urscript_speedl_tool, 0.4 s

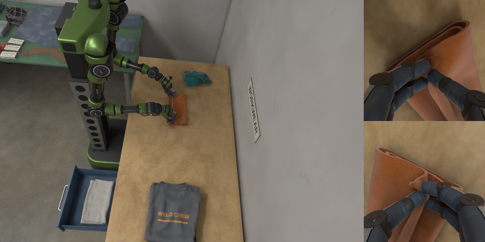R 99 1594 1105, 46 89 1, -77 41 -50, 0, tips 0 -7 145, 12 5 146, -12 7 145. L 89 1592 1336, 45 88 -14, 75 -46 -48, 0, tips 0 12 145, 12 -2 147, -12 -2 145. Base. Camera 2432, 8 82 57, 99 -10 0

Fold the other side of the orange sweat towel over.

speedl(in_tool([-0.011, 0.021, -0.012, 0.00, 0.00, 0.00]), a=5) # right
rq_move(255) # right
set_thumb([0.000, 0.000, 0.000]) # right
set_index([0.000, 0.000, 0.000]) # right
set_middle([0.000, 0.000, 0.000]) # right
speedl(in_tool([-0.007, -0.013, -0.005, 0.00, 0.00, 0.00]), a=5) # left
rq_move(255) # left
set_thumb([0.000, 0.000, 0.000]) # left
set_index([0.000, 0.000, 0.000]) # left
set_middle([0.000, 0.000, 0.000]) # left
set_base([0.000, 0.000, 0.000])
